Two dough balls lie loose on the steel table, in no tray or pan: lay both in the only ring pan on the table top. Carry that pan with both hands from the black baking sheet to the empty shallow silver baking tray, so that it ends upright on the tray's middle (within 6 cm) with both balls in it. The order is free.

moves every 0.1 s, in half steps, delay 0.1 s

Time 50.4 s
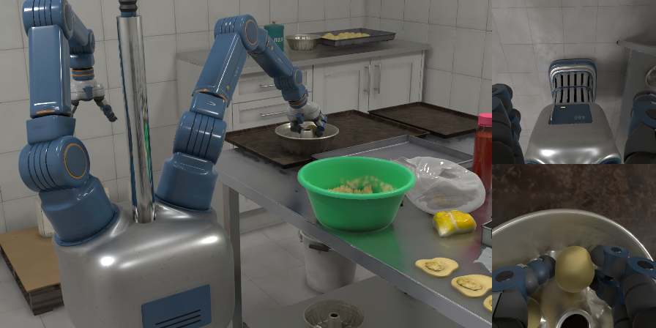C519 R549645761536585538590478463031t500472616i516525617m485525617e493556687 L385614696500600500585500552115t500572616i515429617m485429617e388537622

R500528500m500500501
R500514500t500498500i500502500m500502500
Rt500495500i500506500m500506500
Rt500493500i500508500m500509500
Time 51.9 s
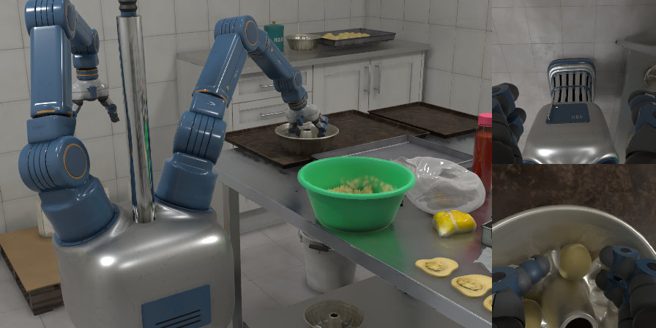C519 R549643760536585538591479463048t500464616i516534617m485535618e493556686 L389614697500600500585500552105t500565617i515437618m485437618e389537623

R516438487500482514500t500505500i500495500m500495500 L569502511t500490499i500511499m500511499
R524450485500474519500t500505500m500495500 L571502511t500489500i500511500m500511500
R530464481500472519500t500505500i500495500m500494500 L572502513t500488500i500512500m500512500
R535478477500472519500t500501500i499500500m500499500 L572500513t500488500i500512500m500512500
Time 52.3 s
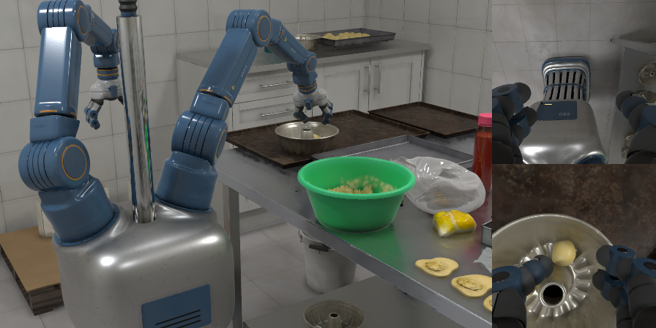C519 R553630757520588542597489478040t500468616i516530617m485530618e501550677 L404615699500600500585500552080t500552616i515450617m485450617e396538625

R540490474500472522500t500505498i500496499m500495498 L572502513t500488500i500512500m500512500
R545496471500472522500t500502500i500498500m500498500 L572502513t500488500i500512500m500512500
R549498469501472521500t500504499i500497499m500496499 L569502511t500488500i500512500m500512500
R546502468502474518500t500508497i500494498m500493498 L561502510t500488500i500512500m500512500
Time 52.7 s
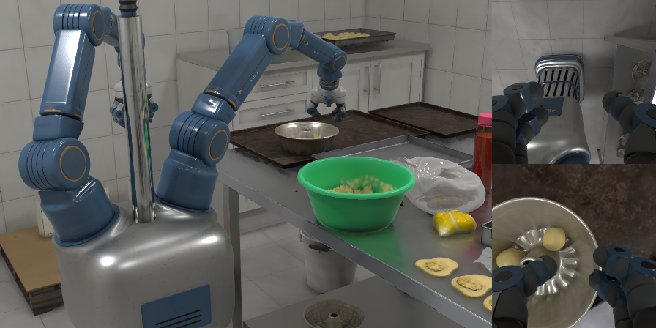C519 R562628751497590544600504498033t500472615i515528617m485527617e513555673 L420615702500600500585500552054t500539616i515463618m485463618e404541628

R538504473500480514500t500500501i500499500m500500501 L546500509t500487500i500512500m500512500
R527504483499486510500m500502501 L529500505t500496499i500503499m500503499
R513500491500492504500 L516500502t500490496i500508497m500508497
Ri500501501 Lt500497500i500504500m500504500
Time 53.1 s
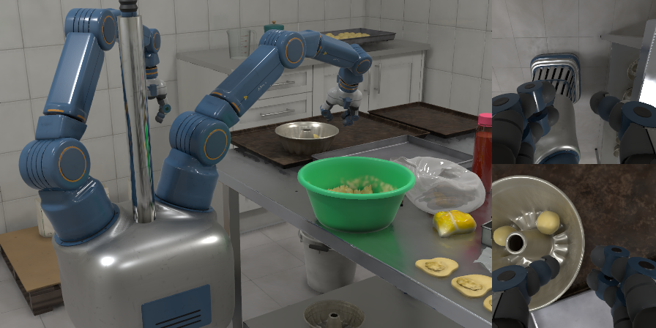C519 R570628746483589543598513512030t500473616i515526617m485525617e522564673 L429615704500600500585500552033t500528616i515473617m485473617e410544631

Rt500499500 Lt500494498i500505499m500505499
R500500500500500500500 Lt500490495i500509497m500509497
Lt500501500i500499500m500499500
Lt500497499i500503499m500503499
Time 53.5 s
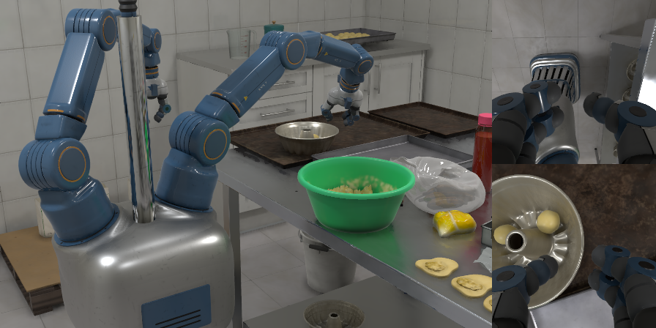C519 R570628746482589543598514513032t500472616i515527617m485527617e523564673 L429615704500600500585500552017t500519613i515480615m485480615e410544631

L500502500500502500500t500504502i500498501m500498501
L506506501501508502500t500498500i500502500m500502500
L513510506501514502500t500495498i500505498m500505498e498506508
L522516508502522503500t500495498i500505498m500505498e495510515
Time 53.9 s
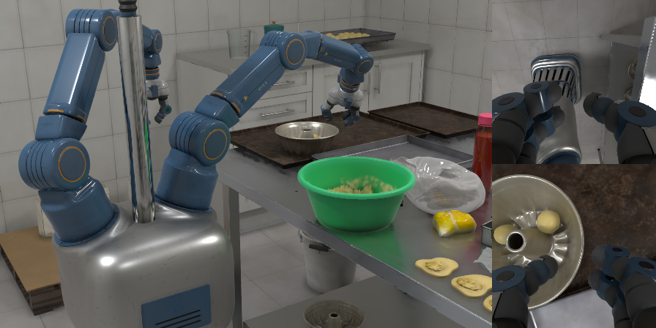C519 R570628746482589543598514513032t500472616i515527617m485527617e523564673 L431617705499600500588500547016t500519613i515480615m485480615e410545632

L525522510502528503500t500505503i500497502m500497502e496514517
L534526512505536504500i500495503m500495503e499518520
L543526515507542503500e498520523
L550526518508548502500e496524527
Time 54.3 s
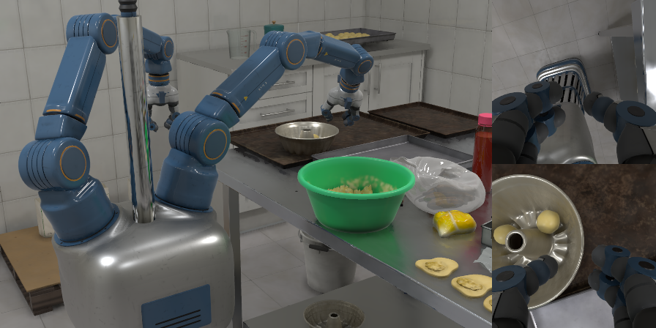C519 R570628746482589543598514513032t500472616i515527617m485527617e523564673 L437621707497600503597502526021t500522615i515479617m485479617e410547635

L558526520509554499500e494526528
L566524522512556497500t500501500e492528529
L573516525516558495500e491530530
R499500498 L578508526519560493500e486534530
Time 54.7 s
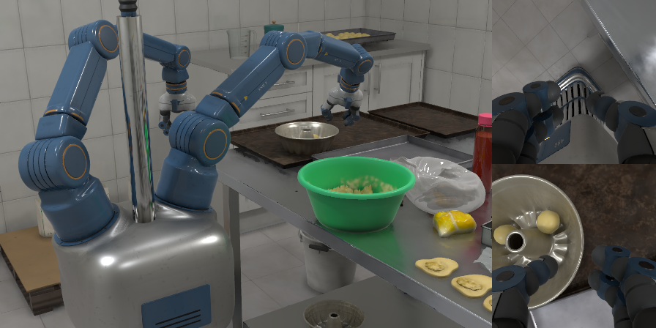C519 R570628746482589543598514513032t500472616i515527617m485527617e523564673 L450627711501599512599501485024t500524616i515478617m485478617e409553641

L581500526522562490500e483534530
L585496529528566489500e485538531
L589502531536576493500e489544531
L591512527543582501500e496552534
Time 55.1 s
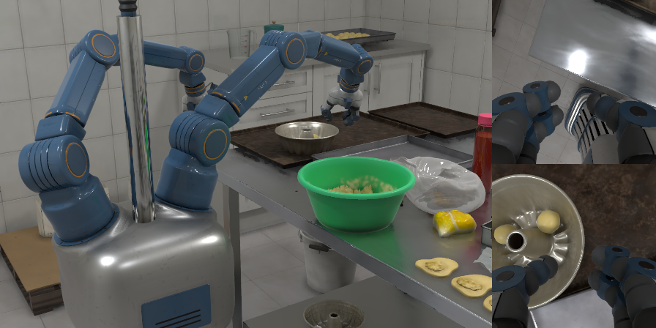C519 R570628746482589543598514513032t500472616i515527617m485527617e523564673 L471628719519594528574505433024t500524616i515478617m485478617e406564650

L594514520547584506500e501554531
L594512513549582506500e504554528
L593504507551578505500e503552524
R500500500 L588496500552572503500e501548521
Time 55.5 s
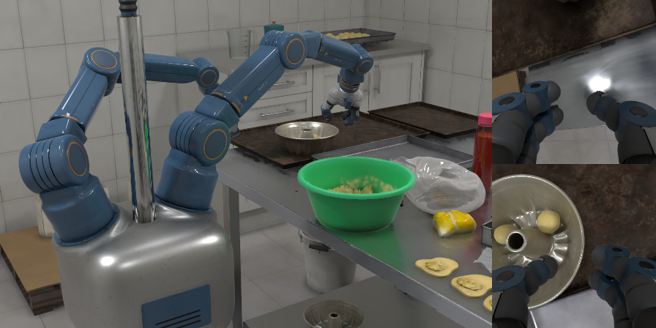C519 R570628746482589543598514513032t500472616i515527617m485527617e523564673 L489630722535584542529533410024t500524616i515478617m485478617e406573655

L583486496553564501500e500548519
L575478495550556501500e501546516
L565472494548548500500e498542511
L554470491544540498500e498540511
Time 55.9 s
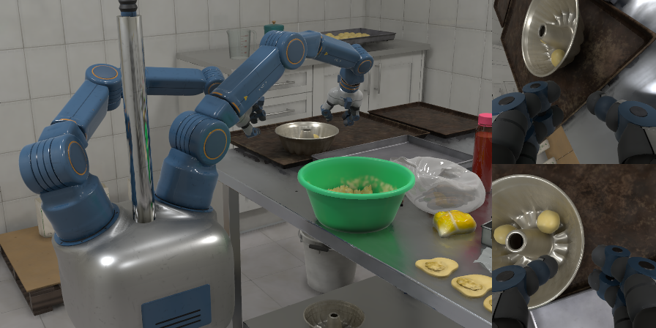C519 R570628746482589543598514513032t500472616i515527617m485527617e523564673 L506626722556566550488566426025t500524616i515478617m485477617e407584659

L542470492538532497500e497534509
L533472496532526498500e499524506
L526476495525520498500e499516503
L517484496518512498500e499514503
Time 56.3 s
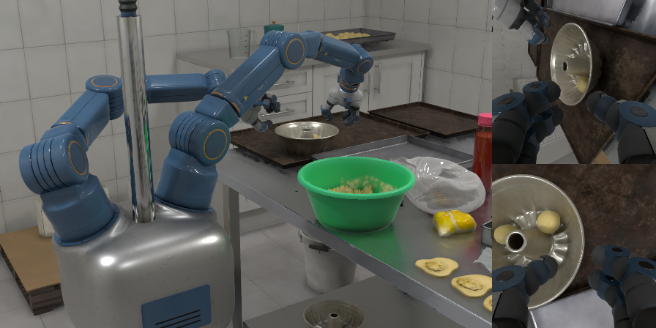C519 R570628746482589543598514513032t500472616i515527617m485527617e523564673 L515620720569552551474583451025t500524616i515478617m485477617e407591661

L508490497511506498500e499510503
Le498504501
hold
L500500500
hold
R500502500 L501502502
R498510504 L508520505
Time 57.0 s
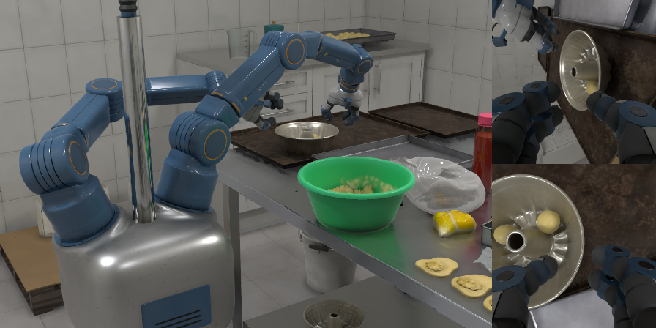C519 R570628746482589543598514513032t500472616i515527617m485527617e523564673 L517618720571547552473587458025t500524616i515478617m485477617e407593662

R495524510 L516542511
R494538516 L527566520
R491546520 L536580527
R493544519 L541574531503500501500
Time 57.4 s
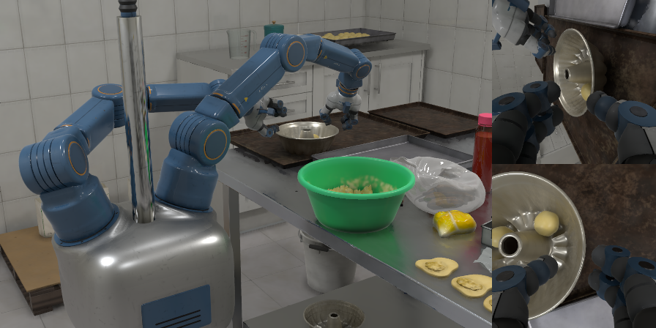C519 R569633748482589543598514513032t500472616i515527617m485527617e523567675 L520627723571547551473586458025t500524616i515478617m485477617e412598662

R494536513t500503500i500497500m500497500 L544558531t500497500i500503500m500503500
R495528510t500505500i500495500m500495500 L538540526t500495500i500505500m500505500
R495524510t500505500i500495500m500495500 L526528519t500495500i500505500m500505500
Rt500505500i500495500m500495500 L514514510t500495500i500506500m500506500
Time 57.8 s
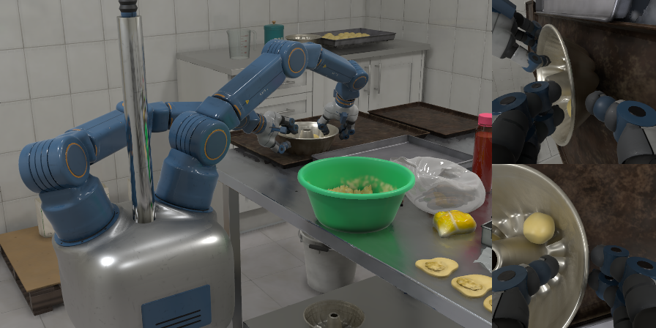C519 R568642752482589542598514513028t500474616i515525617m485525618e524571677 L529640729571547552472587459021t500522616i515479618m485479618e426607658

R498502501t500505500i500495500m500495500 Lt500495500i500506500m500506500
Rt500505500i500495500m500495500 Lt500495500i500507501m500507501
Rt500505500i500494500m500494500 Lt500499500i500507502m500507502
Rt500505500i500494500m500494500 Li500503500m500508500
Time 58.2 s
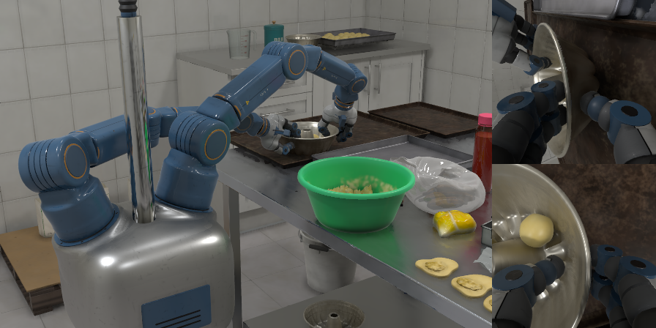C519 R567643752482589543598514513017t500480616i515520618m485520618e524572678 L531642730571547552473587459010t500517616i515484619m485485618e430610656

Rt500505500i500494501m500493501 Lt500501499i500500497m500507499
Rt500506500i500493502m500493502 Lt500498499i500502498m500504499
R500498500t500506500i500492501m500492501 L500498500t500490495i500509496m500506496
R500486500t500506500i500492499m500493499 L500488500t500483490i500515494m500512492
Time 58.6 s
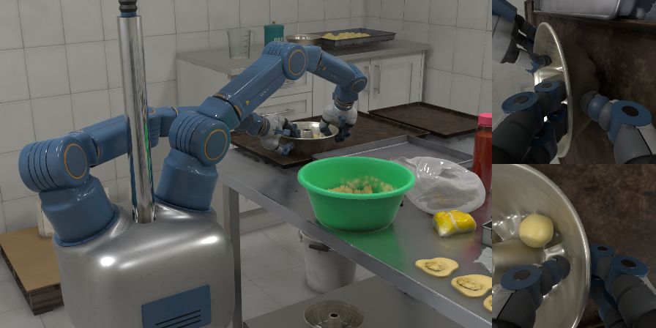C519 R567643752482589543598514513006t500485616i515514620m485514620e524572678 L531642730571547552473587459008t500518616i515486619m485490620e430610656

R500474500t500502499i500497498m500495498 L500474500t500482489i501517492m500513491
R499460498t500505496i500493496m500495497 L500456500t500482488i501517490m500512492
R501456497t500512490i499487492m500490493 L502450499t500482487i501517489m500512492
R499460498t500517485i499482488m500484489 L500454500e499486503
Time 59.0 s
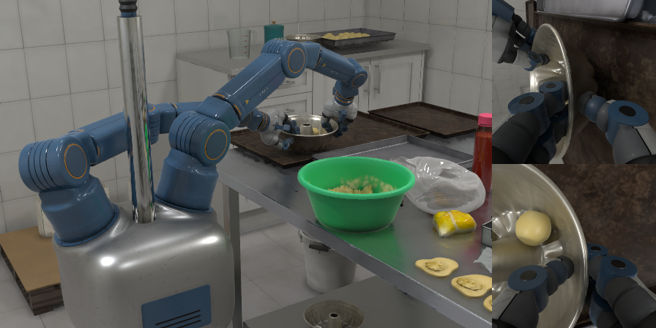C519 R567638753482589543598514513000t500489616i516511620m485509619e523570677 L531638730571548552472586458002t500515615i514489619m485492618e430607656

R500470500t500516487m500485490 L500466500
R500484500i500483490 L499480503
Rt500514489
hold
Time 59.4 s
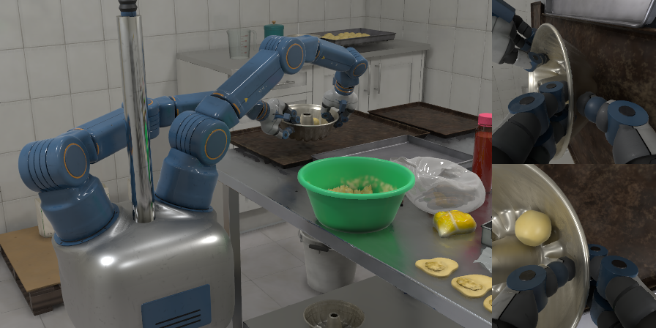C519 R567631753482589543598514513000t500491614i516510619m485507618e522568677 L531630730571548552472586458001t500514615i514489619m485492618e430604656

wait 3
Lt500484488i503517489
L501496502
hold
hold
R510498482500504500500i499483489 L506496491502504496500
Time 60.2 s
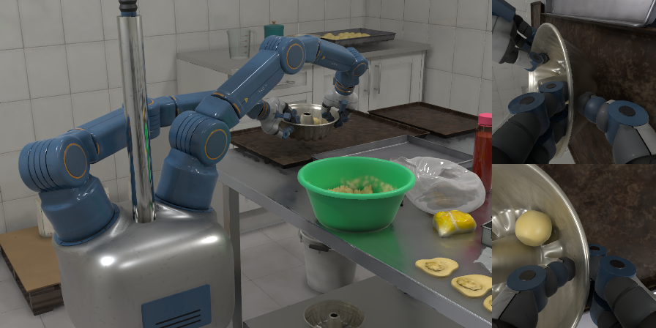C519 R567632753482589543598514513000t500491614i516510620m485507618e522568677 L531630730571548552472586458001t500514615i514489619m485492618e430604656

R520496461500510500500 L514494477502510496500
R534494438500514500500 L526490459503516498500
R545494421500518500500 L535490447503520498500
R548496412500522500500 L537492443503522498500
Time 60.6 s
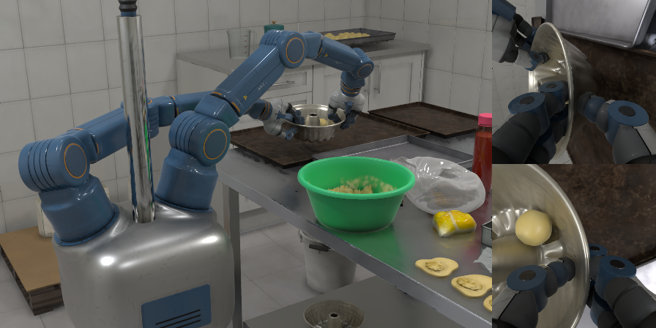C519 R573631743486589544599514504000t500491614i516510620m485507618e523564672 L535629724575548545468586460001t500514615i514490619m485492618e430604657

R548496408500524500500 L535494444503526498500
R546496406500526500500 L536496446502528496500
R548498408500526500500 L540498444502526496500m499513491
R548500408498524501500 L541498442503526498500
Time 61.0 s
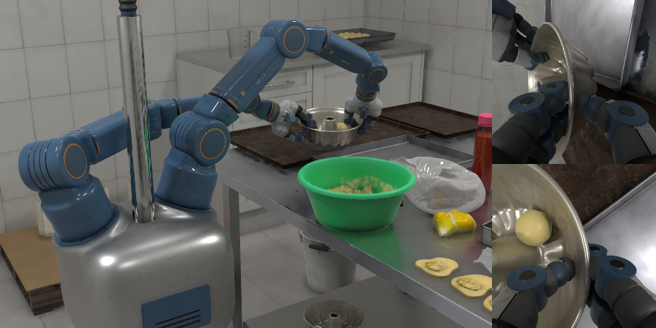C519 R584630722495588547598514485000t500491614i516510620m485507618e523556663 L543629711582548530462586467001t500514615i514490619m485492618e431605656

R546502409498524501500e504492483 L541498442502526496500e531522485
R541508416499520498500e507492474 L539504449501522497500e531524482
R536514430499516498500 L533512455501516497500
R528518447 L527516461502510496500
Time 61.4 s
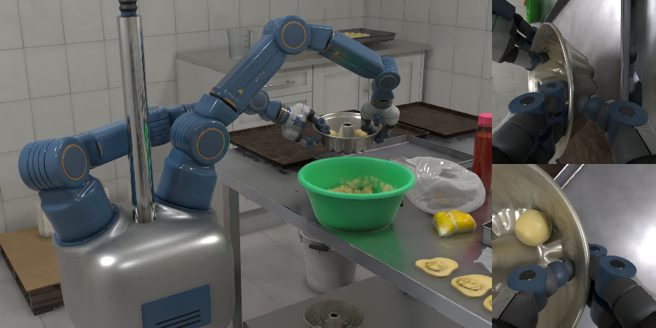C519 R595631702503589546593514467000t500491614i516510620m485507618e525553656 L552630698586548514456586475001t500514614i514490619m485492618e438609652

R520518468 L522516472
R510512486 L512510485
L504502495
R499500498500500500500
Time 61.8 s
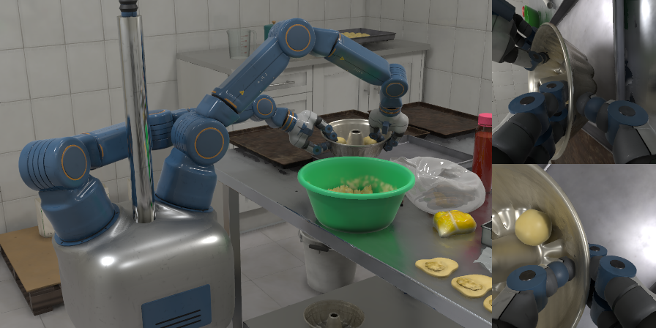C519 R598634697504589546593514466000t500491614i516510620m485507618e527555655 L555633694587548513456586476001t500514614i514490619m485492618e440610651

Rm501485491 Li504517489m499513492
R500502500i498482489 L500500500
R498512501 L500510500
R498522501 L500520500
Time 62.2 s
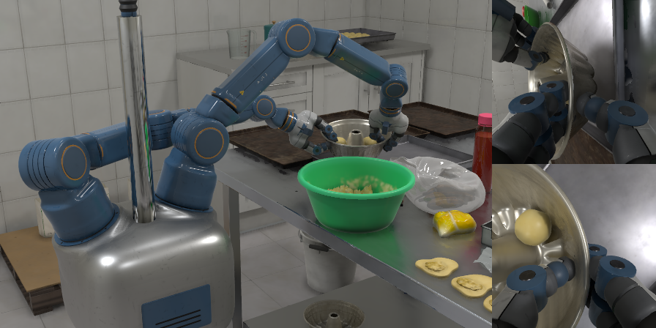C519 R598635697504589546593514465000t500491614i516509620m485507619e527555655 L555634694587548513456586476001t500514614i515490619m485492618e439611651

R498530501 L501526502
R500532500 L502530499e501510502
R497530499 L502528499e501506502
R497528499 L500524500e501506502
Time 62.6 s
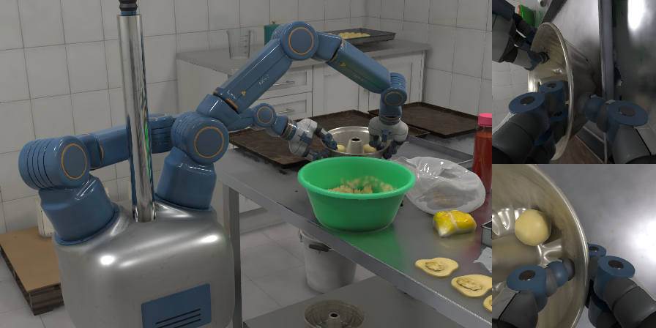C519 R598641697504589546593514465000t500490614i516509620m485507619e529557655 L555640694587548513456586476001t500514614i515490619m485492618e440613651

R497520499 L500516500e498510501
hold
hold
hold
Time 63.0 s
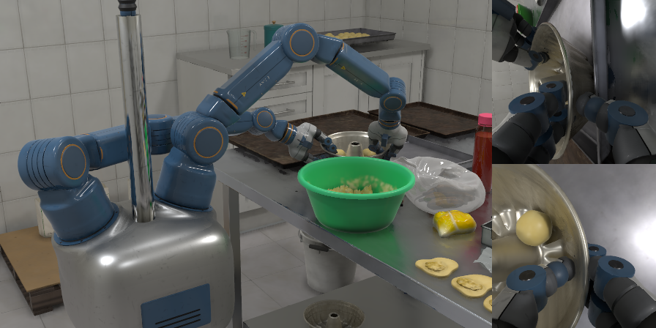C519 R598643697504589546593514466000t500491614i516509620m485507619e530558656 L555642695587548513456587476001t500514614i514489619m484492618e440613651

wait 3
Lt499485489i505518488
L502504499500500500500t500488492i502514491m499510494
Lt500496497i501505497m500504498
Lt500501500i500499499m500499499
Rt500514490i498482488m502486490 L502502499t500502500i500496499m500497498
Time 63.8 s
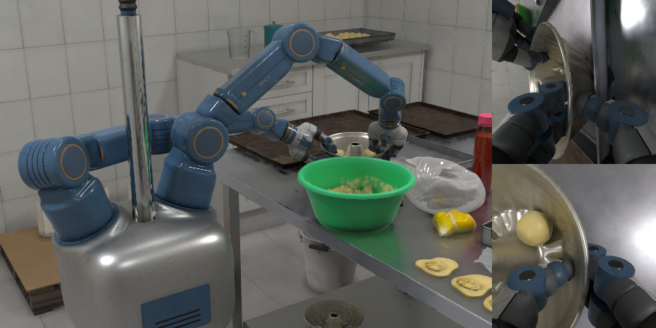C519 R598643697504589546593514466000t500491614i516510620m485507619e530558656 L555642695587548513456586475002t500514614i514488620m484491619e440613651

Lt500502500i501498497m500495499
Lt500503500i501498498m500497498
Lt500507501i501493499m500492500
Lt500510501i501490499m501491500
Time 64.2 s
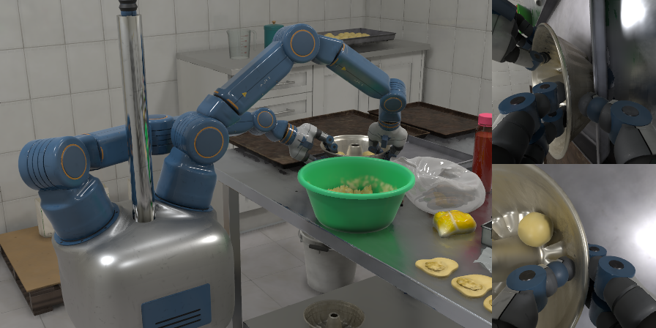C519 R597644697504589546593514466000t500491614i515510620m484507618e530558656 L555642694587548513456586476008t500517614i514485618m484488617e440613651

Li501492500
Lt500503501i501496500m501494501
L498498501
Ri498481487 L489488498
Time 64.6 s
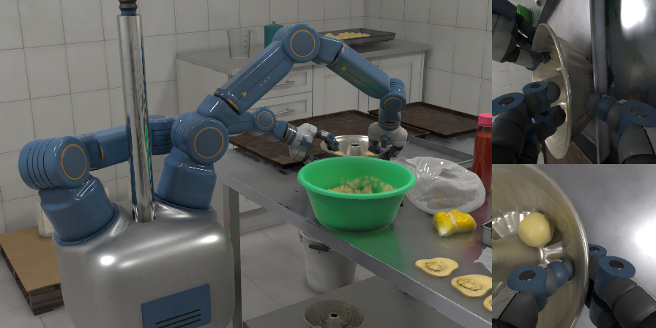C519 R597644697504589546593514466000t500491614i515510620m484507618e530558656 L555642695587548513456587476024t500524616i515477617m485479617e440613651

R500496500 L476476496
R498490501 L458460494i500501500
R501486502 L449448490t500503500i500497500m500496500
R514488503 L447438489t500509500i500492500m500491500
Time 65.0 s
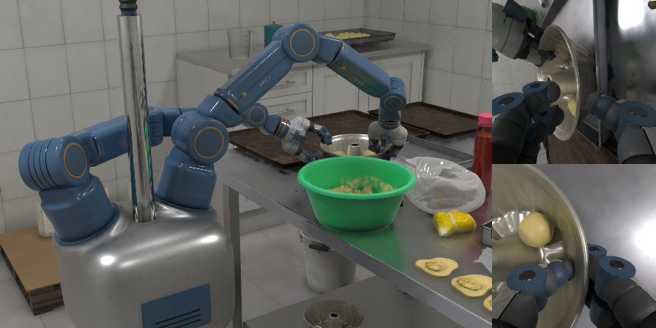C519 R597643697504589546593514466000t500491614i515509620m484507618e530558656 L549636694587548513456587476024t500524616i515478617m485478617e432609656

R530496507 L455436486t500514500i500486500m500486500
R549500509 L466450488t500517500i500482500m500482500
R557500511 L478466492t500518500i500481500m500481500
R560498512 L490482495t500516500i500483500m500483500
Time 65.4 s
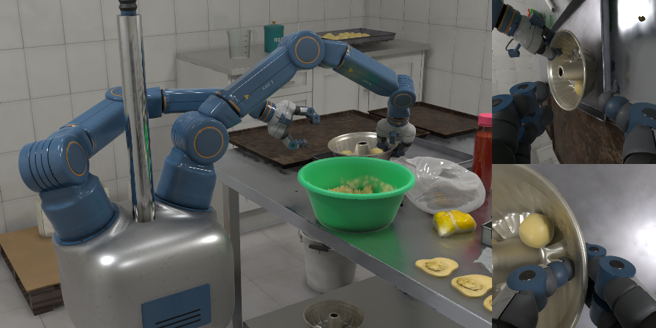C519 R605642699503589546593514466000t500491614i515509620m484507619e533563657 L540624691587548513456587476052t500538616i515464618m485464618e420598660

R558498513
R548500512
R537502509
R522504505
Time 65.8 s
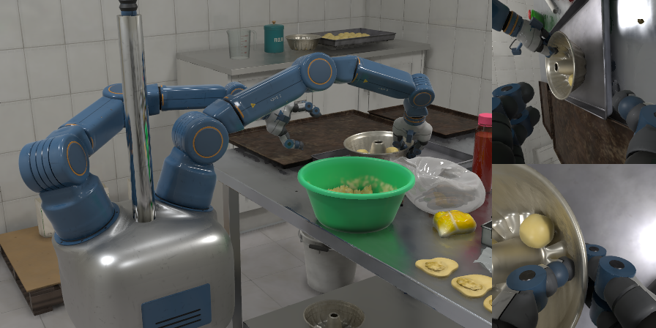C519 R617642702503589546593514466000t500491614i515509620m484507619e541577657 L539623691587548513456586476078t500551616i515451618m485451618e418596660

R507510500
hold
R498502501
hold
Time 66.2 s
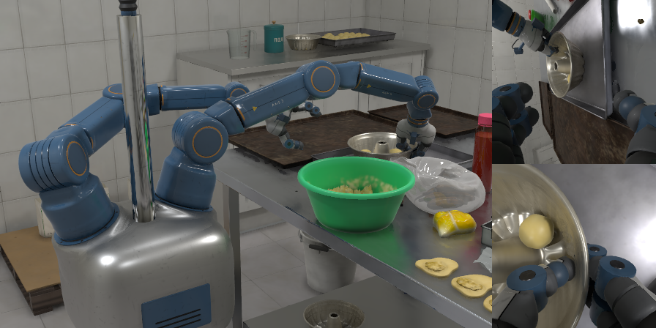C519 R618643702503589546593514466000t500491614i515510620m484507618e543582657 L539622691587548513456586476079t500552616i515450617m485450618e418596660

R500500500
Rt500513491i498481487m503485490
hold
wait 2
L499500498
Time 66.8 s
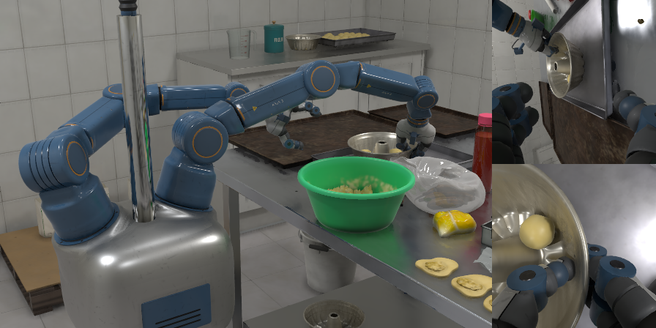C519 R618644702504589546593514466000t500491614i515510620m485507618e543582657 L539622691587548513456586476079t500552616i515450617m485450618e418596660

hold
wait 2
Rt500507496i499490494m502492496
Rt500500499i500499500m500499500
Rt500499500i500502497m500502497
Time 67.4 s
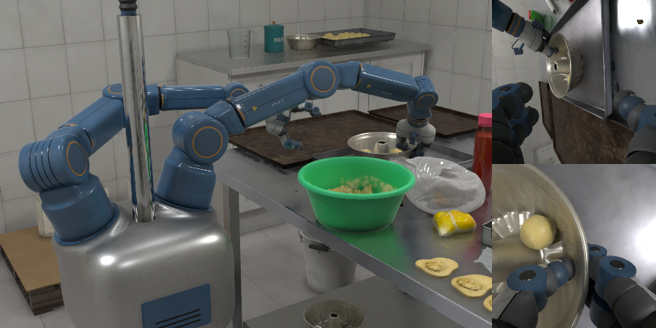C519 R618644702504589546593514466000t500490614i515510620m485507619e543582657 L539623691587548513456586476079t500552616i515450617m485450618e418596660

Rt500498500i500504498m500504498
Rt500498500i500503497m500503497
Rt500497500i500505500m500504499
Rt500491500i500509498m501511500
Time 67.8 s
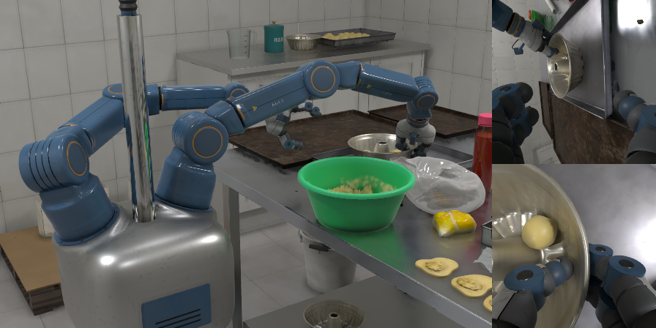C519 R618644702504589546593514466002t500488615i515514618m484510616e543581657 L539623691587548513456586476079t500552616i515450617m485450618e418596660

Rt500486501i500512500m501514501
Ri500509499
Rm500508501
hold
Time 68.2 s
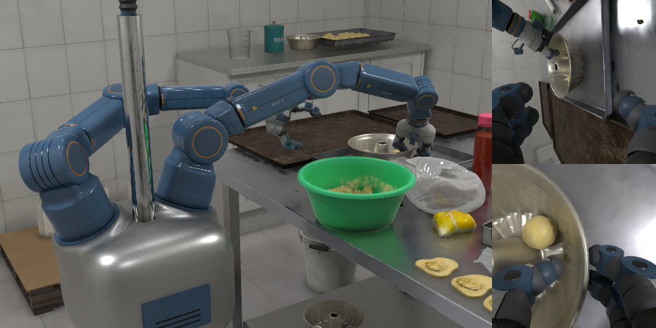C519 R618644702504589546593514466022t500477615i515523617m485521617e543581657 L539623691587548513456586476079t500552616i515450617m485450618e418596660

Rm500503500
R500492496t500499500
R500476488
R499454479
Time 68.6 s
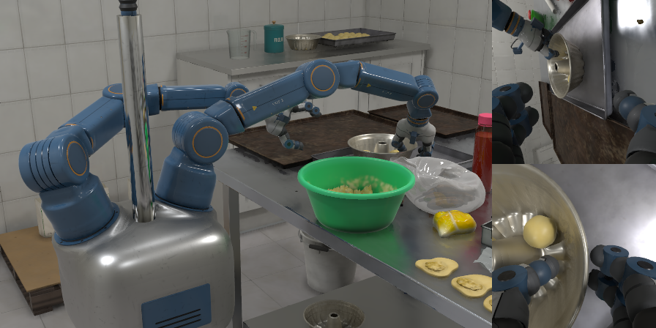C519 R618642701504589546593514466029t500473616i515525617m485525617e543581657 L539623691587548513456586476079t500552616i515450617m485450618e418596660

R498434471
R500420467t500494500i500506500m500506500
R501416468t500488500i500512500m500511500
R502428473t500484500i500516500m500516500
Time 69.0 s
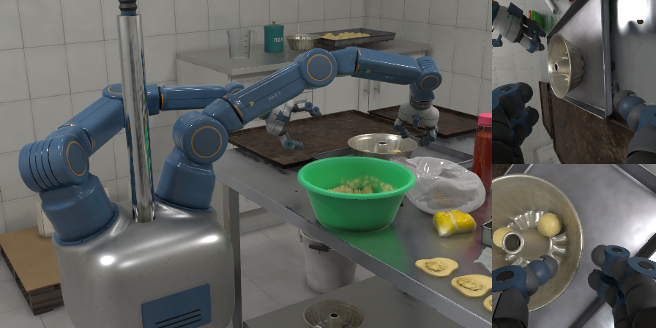C519 R618625694504589546593514466038t500469616i515529617m485529617e541572653 L539623691587548513456586476079t500552616i515450617m485450618e418596660

R501446480t500482500i500519500m500519500
R501468487t500484500i500517500m500517500
R501486494
Ri500506500
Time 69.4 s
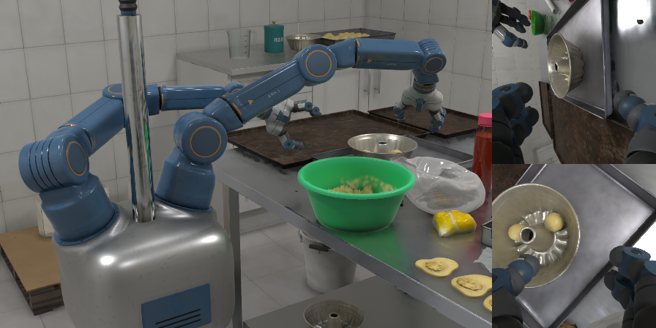C519 R618617691504589546593514466075t500451616i515548618m485548618e541571651 L539623691587548513456586476079t500552616i515450617m485450618e418596660

hold
hold
hold
hold
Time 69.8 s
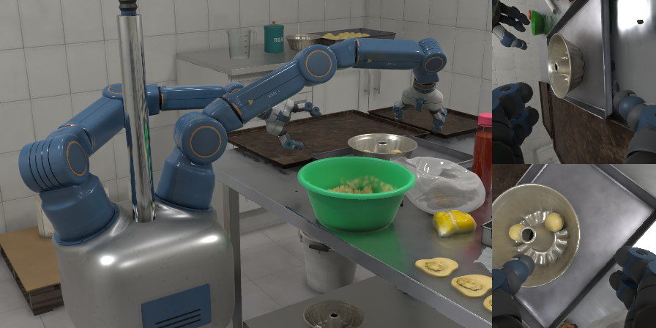C519 R618617691504589546593514466080t500448616i515550618m485550617e541571651 L539623691587548513456586476079t500552616i515450617m485450618e418596660

hold
hold
hold
hold
